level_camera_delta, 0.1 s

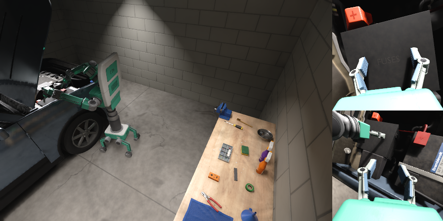R -1334 1093 1794, -61 77 -16, 26 39 88, 56. L -1546 1236 1701, -38 90 21, 48 0 88, 98. Base. Camera 2211, 0 64 77, 100 0 0

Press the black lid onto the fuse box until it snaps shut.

R500500500500500500499 L501509500500500500499 B500500500
